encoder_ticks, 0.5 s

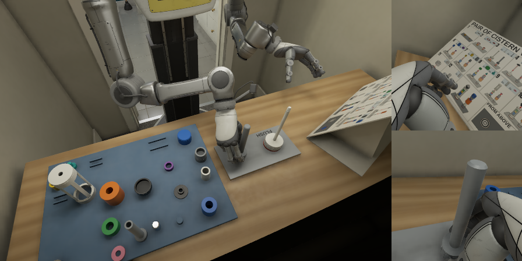R joints 23 7 -58 100 -18 -91 107, 557 39 38, 24 33 -91, 81 -59 0, 37, tips 14 23 134, 26 77 135, 6 76 136, -11 47 60. L joints -32 18 -20 132 -54 -60 141, 399 362 133, 89 -6 -46, -7 -100 0, 104, tips 9 10 133, 25 -112 135, 6 -113 135, -11 -113 131. Torso joints 785. Base. Camera 845 -191 600, -59 18 -79, 33 94 -3
2307,2129,1385,3187,1838,1013,3268,37,14,23,134,26,77,135,6,76,136,-11,47,60,1685,2251,1822,3552,1432,1365,3655,104,9,10,133,25,-112,135,6,-113,135,-11,-113,131,785,0,0,2048

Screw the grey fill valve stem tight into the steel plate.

2309,2139,1383,3195,1853,1030,3251,44,14,21,134,25,82,136,7,81,136,-11,44,70,1685,2250,1822,3552,1431,1364,3654,104,9,10,133,25,-112,135,7,-113,135,-11,-113,131,785,0,0,2048
